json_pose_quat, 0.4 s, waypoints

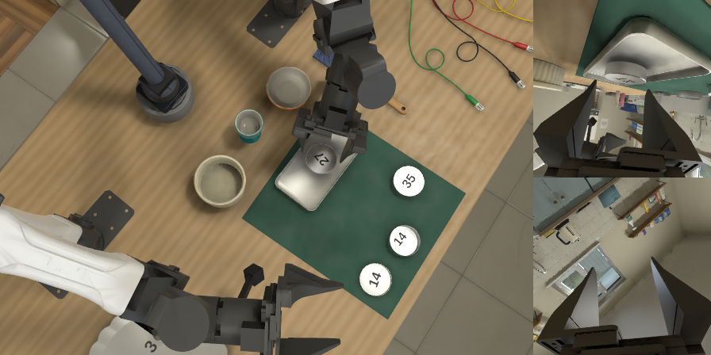R 449 -130 209, 82 57 6, -55 77 32, 75. L 295 87 39, 29 -70 -66, 93 38 0, 67. Camera 348 -148 879, -12 16 -98, 79 62 0
{"right": {"position": [0.449, -0.130, 0.209], "rotation": [0.649, -0.094, 0.681, 0.327], "gripper": 0.075}, "left": {"position": [0.295, 0.087, 0.039], "rotation": [0.343, 0.508, 0.756, -0.229], "gripper": 0.067}}

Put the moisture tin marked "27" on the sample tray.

{"right": {"rotation": [0.648, -0.095, 0.681, 0.328]}, "left": {"position": [0.284, 0.114, 0.108], "rotation": [0.351, 0.506, 0.753, -0.229]}}
